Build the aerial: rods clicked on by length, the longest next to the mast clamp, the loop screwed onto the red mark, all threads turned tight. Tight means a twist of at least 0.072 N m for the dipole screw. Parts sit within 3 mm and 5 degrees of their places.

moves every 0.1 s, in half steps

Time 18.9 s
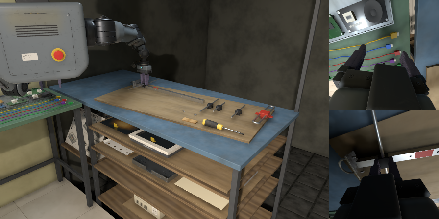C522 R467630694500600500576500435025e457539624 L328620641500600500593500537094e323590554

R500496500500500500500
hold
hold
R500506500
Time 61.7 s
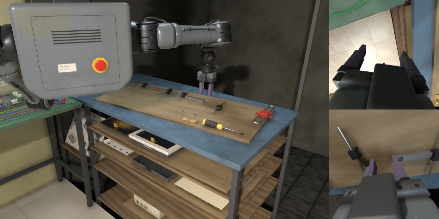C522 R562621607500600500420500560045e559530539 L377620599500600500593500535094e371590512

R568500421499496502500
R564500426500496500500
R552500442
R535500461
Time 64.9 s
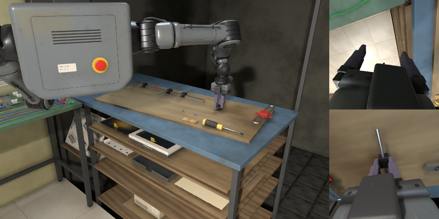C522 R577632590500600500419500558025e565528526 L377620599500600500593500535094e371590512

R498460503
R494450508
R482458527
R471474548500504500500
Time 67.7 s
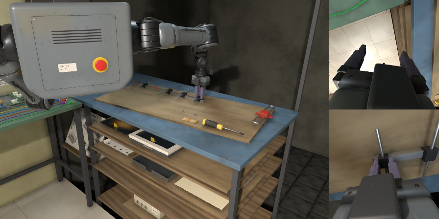C522 R554631622500600500423500564025e548535555 L378620599500600500594500535094e371590512

R500502500
R500496500
R500490500
R500488500
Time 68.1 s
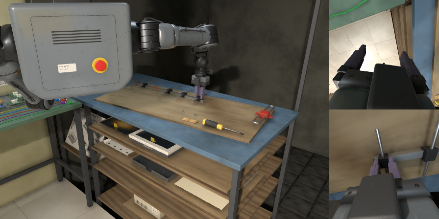C522 R553630622500600500423500564025e549534554 L377620599500600500593500535094e371590512

hold
hold
hold
R502506501
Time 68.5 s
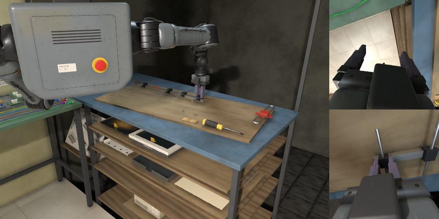C522 R553629622500600500423501564025e549534554 L377620599500600500593500535094e371590512

R502514501
R500518500
R500516500
R500510500
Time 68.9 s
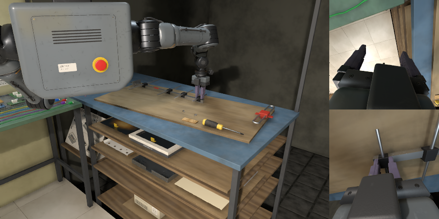C522 R554631622500600500423500564025e548535554 L378620599500600500594500535094e371590512

R500504500
R500502500
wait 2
R500502500500500500520
hold
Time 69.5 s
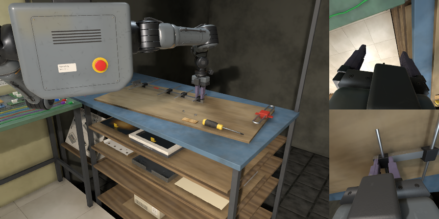C522 R554631622500600500423500564025e549535554 L377620599500600500593500535094e371590512

hold
hold
hold
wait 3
R500484500500500500517
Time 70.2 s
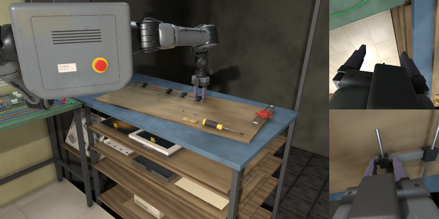C522 R554631622500600500423500564045e548535554 L377620599500600500593500535094e371590512

R501468498
R516458489
R532458474
R555474454
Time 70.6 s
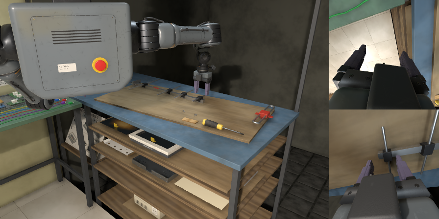C522 R557623620500600500423500564062e552532550 L377620599500600500593500535094e371590512

R575492439500498500500
R584498431
R586500430500498500500
R585500432
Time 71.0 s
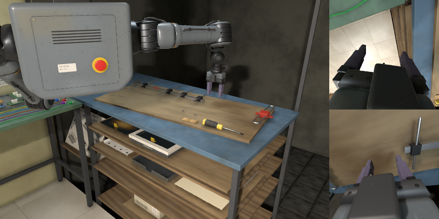C522 R575621605500600500423500563062e560530537 L377620599500600500593500535094e371590512

R585500432
R586500430500498500500
R586500430
R586500430e514498468
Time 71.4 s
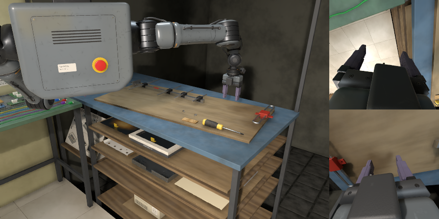C522 R594621590500600500422500562062e565528527 L377620599500600500593500535094e371590512

R585500432500498500500e511504476
R585498432
R585498432
R585500432498498499500
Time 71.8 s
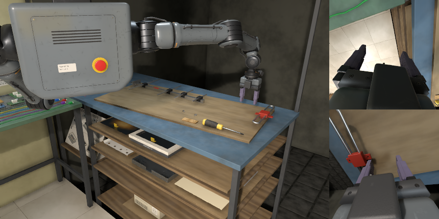C522 R614621575500600501421499562062e566528523 L377620599500600500593500535094e371590512

R580502435
R565500449
R544498466
R522500481
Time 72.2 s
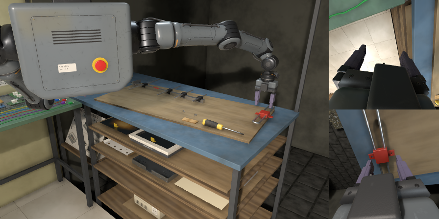C522 R628621564500600500421500561062e565530528 L377620599500600500593500535094e371590512

hold
hold
R502500501
hold
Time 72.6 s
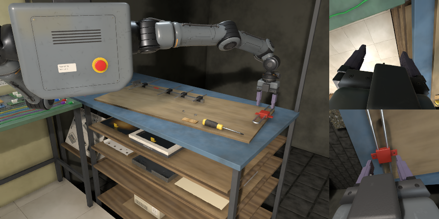C522 R629621563500600500421500561062e564530528 L377620599500600500593500535094e371590512

hold
R499512502500498500500
R500528503
R503540502500498500500
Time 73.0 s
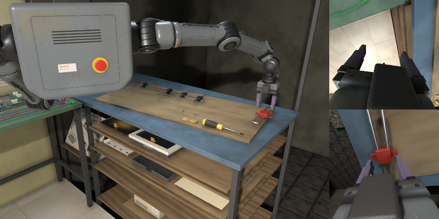C522 R629624563500600500420500560062e564531529 L377620599500600500593500535094e371590512

R503546502500498500500
R499538502
R500524500
hold
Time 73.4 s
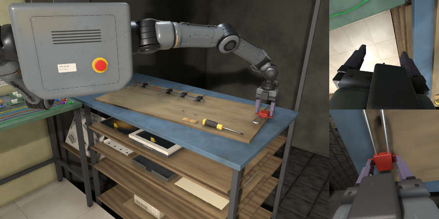C522 R629632563500600500420500560062e564533530 L377620599500600500593500535094e371590512

R500502500
hold
hold
R500500500500498500460
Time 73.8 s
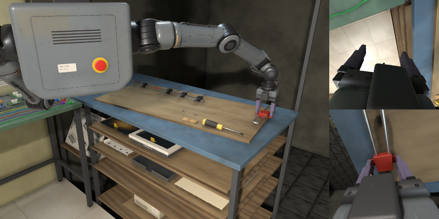C522 R629633563500600500420500560062e564533530 L377620599500600500593500535094e371590512

R500500500500498500460
R500500500500500500460
R500500500500502500460
R500500500500500500460
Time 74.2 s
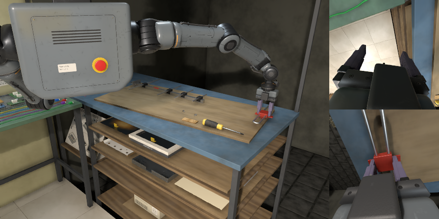C522 R629633563500600500420500559043e564533530 L377620599500600500593500535094e371590512

R500500500500500500490
R500500500500500500490
R500500500500500500490
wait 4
R502490501
R502476501
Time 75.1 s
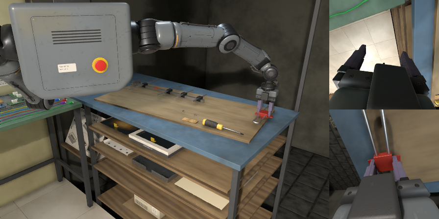C522 R629632563500600500420500559043e564533530 L377620599500600500593500535094e371590512

R500460500
R500452500500500500500
R501458498
R498472499
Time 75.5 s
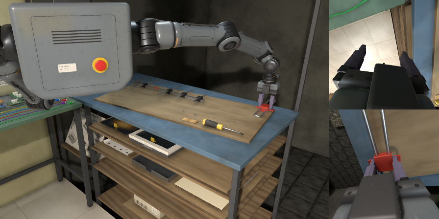C522 R629624564500600500420500559043e564531529 L377620599500600500593500535094e371590512

R497486500
hold
hold
hold
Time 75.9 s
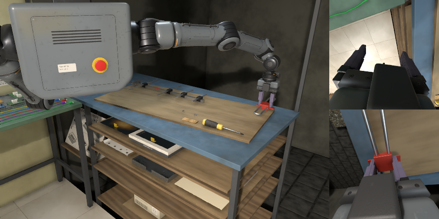C522 R629621563500600500419500559043e564531529 L377620599500600500593500535094e371590512

B504502500
B514507500
B527514500
B538520500
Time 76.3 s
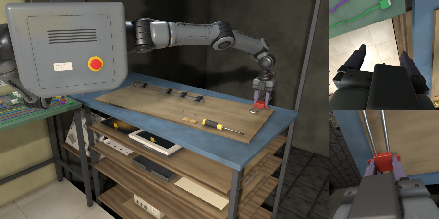C522 R623621569500600500420500559043e559531534 L371621604500600500594500535094e366590516

B546524499
B549525499
B547524500
B540521500
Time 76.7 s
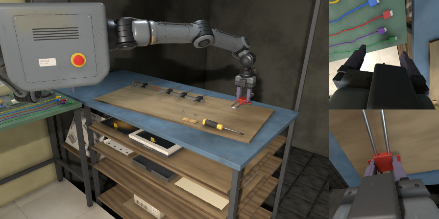C522 R604621586500600500420500559043e542531549 L353620621500600500594500535094e349590532

B529515499
B516508500
hold
hold
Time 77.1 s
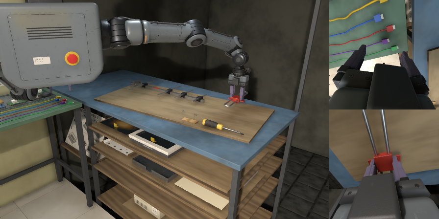C522 R600621590500600500420500559043e534531556 L348620625500600500594500535094e342590539

hold
hold
hold
R500500500
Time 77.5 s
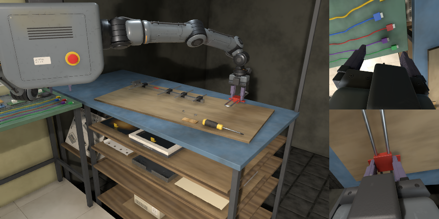C522 R600621590500600500420500559043e535531555 L348620625500600500594500535094e342590538

hold
hold
hold
R486500512
R468500526
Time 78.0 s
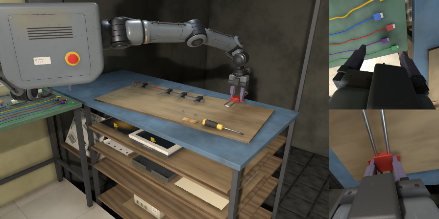C522 R599621590500600500420500559043e535530555 L348620625500600500594500535094e342590538

R446500544500502500500
R428500558
R420500565
R419500566
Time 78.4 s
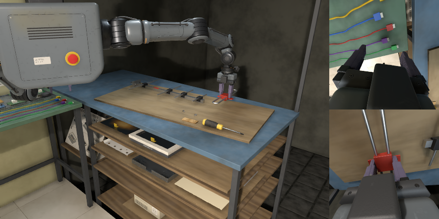C522 R584621602500600500420500560043e537528550 L348620625500600500594500535094e342590538

R420498565502502501500
R418498563
R418500563499502502500
R419502566
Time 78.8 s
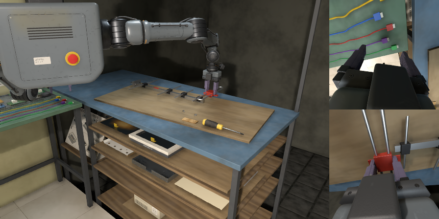C522 R566621616500600500421500561043e535528554 L348620625500600500594500535094e342590538

R419500566
R420500565500502500500
R420500565
R420500565
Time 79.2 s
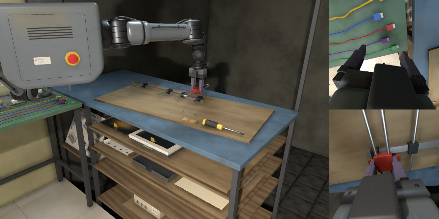C522 R548621630500600500422500562043e531530563 L348620625500600500594500535094e342590538

R417500565
R417500565502502501500
R420500565e465502556
R422500566500502500500
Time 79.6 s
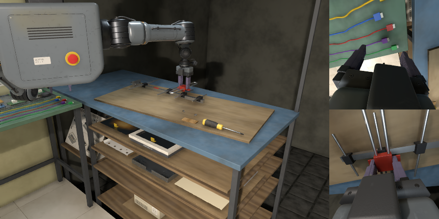C522 R529621644500600500422500563043e524532575 L348620625500600500594500535094e342590538

R420498567
R418502563
R418502563e435498561
R420502562500502500500e428490561
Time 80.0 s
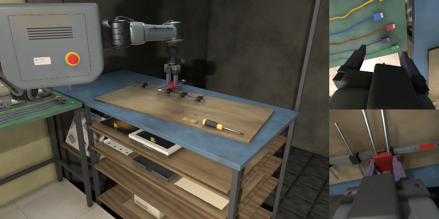C522 R511622659500600499423500563043e511533589 L348620625500600500594500535094e342590538

R420498565e419490559
R424498563501502498500e412496559
R441498551
R460500532
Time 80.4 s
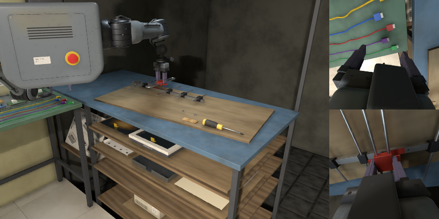C522 R496621671500600500424500564043e492532601 L348620625500600500594500535094e342590538

R482500514
hold
hold
hold
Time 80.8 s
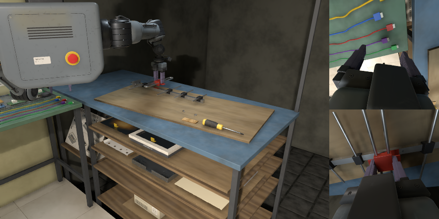C522 R493621674500600500424500565043e489532603 L348620625500600500594500535094e342590538

R492502507
R485504513
R477510517
R475516519e443520519
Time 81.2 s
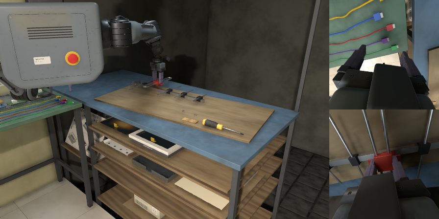C522 R490622676500600500424500565043e482534605 L348620625500600500594500535094e342590538

R485524513e452522513
R494528508e470522507
R500528503e480520503
R502524501e487518500
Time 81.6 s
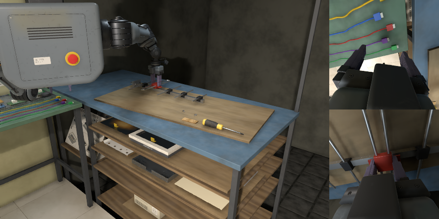C522 R488628678500600500424500565043e474539607 L348620625500600500594500535094e342590538

R500516500
R500512500
hold
hold
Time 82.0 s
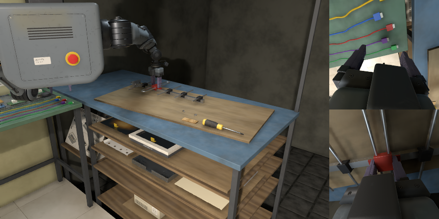C522 R488630678500600500424500565043e473541607 L348620625500600500594500535094e342590538

hold
R500504500500500500519
hold
hold
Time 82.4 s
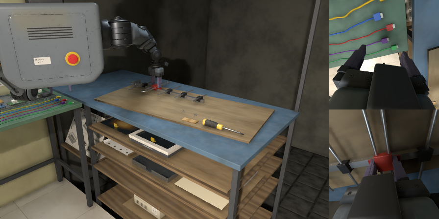C522 R488631678500600500424500565051e472541607 L348620625500600500594500535094e342590538

hold
R500500500
hold
hold
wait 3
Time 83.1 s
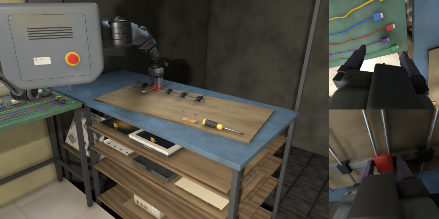C522 R488631678500600500424500564062e472541607 L348620625500600500594500535094e342590538

R501500498
hold
hold
hold
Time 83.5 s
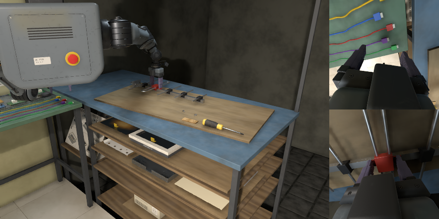C522 R488631678500600500424500565062e473541607 L348620625500600500594500535094e342590538

R500484500500498500460
R502470497500500500460
R510460487499506502460e563456488
R515458471500512503500e599448470
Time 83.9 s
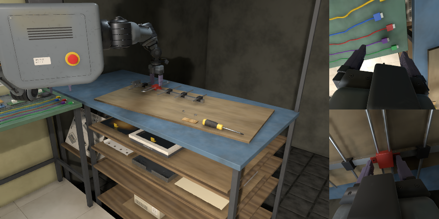C522 R488625677500600500425500566062e480535606 L348620625500600500594500535094e342591538

R526474447502522504500e625462449
R534492430502530504470
R536502417501532506500
R539502414502534507500
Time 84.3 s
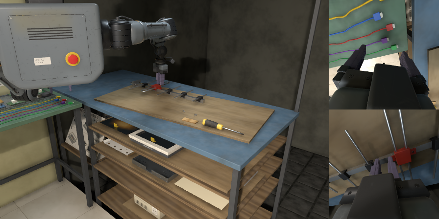C522 R495622662497600502440497580022e507530592 L348620625500600500594500535094e342590538

R541504413501536506500
R541504410501536506500
R540504412502536507500
R541506410500536507500
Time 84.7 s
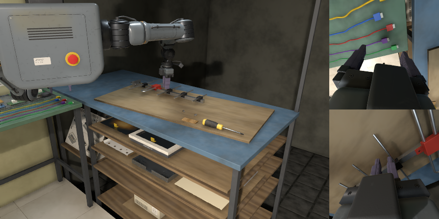C522 R505622643494600505464493593019e526530572 L348620625500600500594500535094e342590538

R541504410500536507500
R541502413500536507500
R541504413500536507500
R543504412500536507500
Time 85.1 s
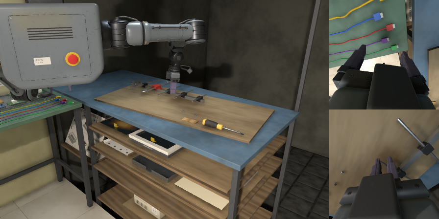C522 R514623623491599507492492599019e536529551 L348620625500600500594500535094e342590538

R541504413500536507500
R543504412498536509500e516496404
R543504412498536509500e508500400
R541504413498536509500e503498404
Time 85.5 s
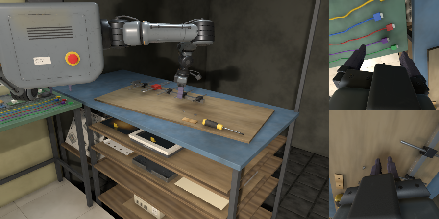C522 R524624604487599510521493598019e541528529 L348620625500600500594500535094e342590538

R541504413497534508500e498498410
R541502413497534508500e494500410
R541504410498536509500
R541504413498536509500
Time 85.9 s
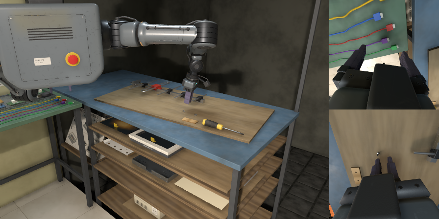C522 R533625585484598512547497588019e539527509 L348621625500600500594500535094e342591538

R534502430497528508500
R524500453498520506500
R512500474499510502500e495504474
hold
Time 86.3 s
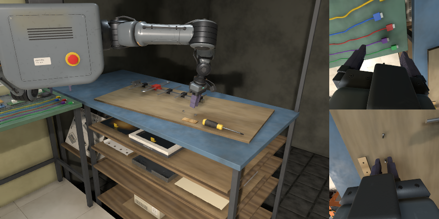C522 R539625573482598513561500580019e536527498 L348620625500600500594500535094e342590538

R500502500500500500500
hold
hold
R502504501507496510500
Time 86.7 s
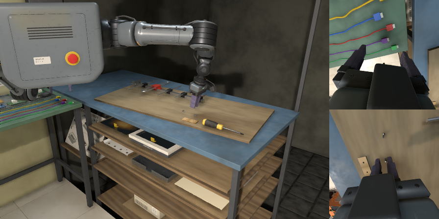C522 R539625573482598513561500580019e536527498 L348620625500600500594500535094e342590538

R503508500515492524500
R504514495524488544500
R505520494535484560500
R506520495538484559500
